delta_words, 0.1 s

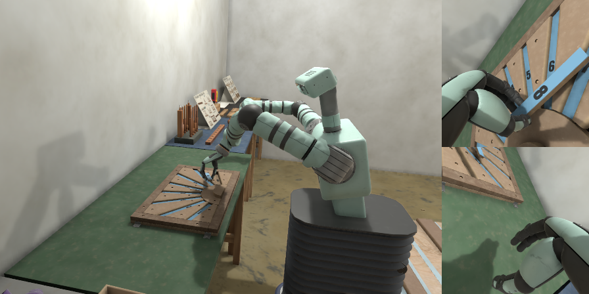R 84 516 1672, 0 100 0, -88 0 -48, 49, tips 12 9 104, 18 71 105, 3 70 105. L -31 564 1243, 3 98 -20, 99 0 14, 13, tips 14 -28 104, 18 -53 105, 3 -53 105. Base. Camera 638, 1 32 95, 100 -4 0

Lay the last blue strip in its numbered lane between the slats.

R near 1 tipaway 0 open 1t500500500i500500500m500500500 L near 1 tipaway 0 close 13t501488496i499509497m500504498 B487457500
